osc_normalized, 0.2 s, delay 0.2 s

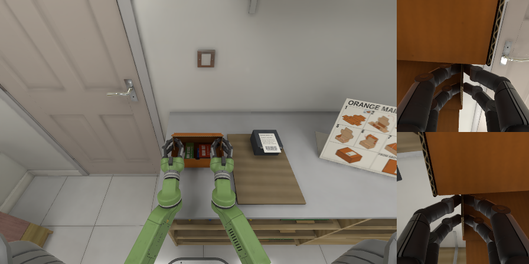R 573 -100 977, 100 -6 0, 6 100 6, 0, tips 18 -8 146, 18 7 146, -18 7 146, -18 -8 147. L 575 107 976, 100 4 0, -4 100 -5, 0, tips 19 5 145, 18 -7 145, -18 -7 146, -18 5 146. Base. Head 0 48. Camera 110 0 1570, 67 0 -74, 0 -100 0

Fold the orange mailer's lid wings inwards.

[0.000, 0.000, 0.000, 0.000, 0.000, 0.000, 0.69, 0.000, -0.073, 0.003, 0.000, 0.055, 0.006, 0.000, 0.055, 0.006, 0.000, -0.068, -0.002, 0.000, 0.000, 0.000, 0.000, 0.000, 0.000, 1.00, 0.000, 0.000, 0.000, 0.000, 0.000, 0.000, 0.000, 0.000, 0.000, 0.000, 0.000, 0.000, 0.000, 0.000, 0.000, 0.000, 0.000]
